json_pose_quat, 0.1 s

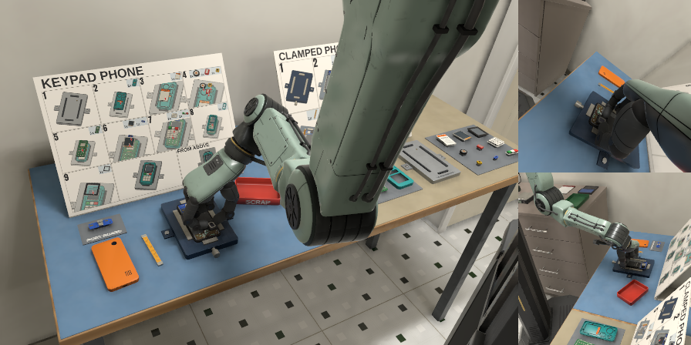R 423 -168 26, 0 -1 -100, 52 85 -1, 3, tips 22 40 130, 26 71 131, 8 53 76, -13 52 68. Camera -8 363 682, 41 -68 -60, -83 -56 7
{"arm": {"position": [0.423, -0.168, 0.026], "rotation": [0.000, -0.272, -0.962, 0.003], "gripper": 0.003, "thumb": [0.022, 0.040, 0.130], "index": [0.026, 0.071, 0.131], "middle": [0.008, 0.053, 0.076], "ring": [-0.013, 0.052, 0.068]}}

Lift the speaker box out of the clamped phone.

{"arm": {"position": [0.423, -0.168, 0.027], "gripper": 0.000, "thumb": [0.024, 0.054, 0.122], "index": [0.027, 0.058, 0.124], "middle": [0.008, 0.054, 0.077], "ring": [-0.013, 0.051, 0.069]}}
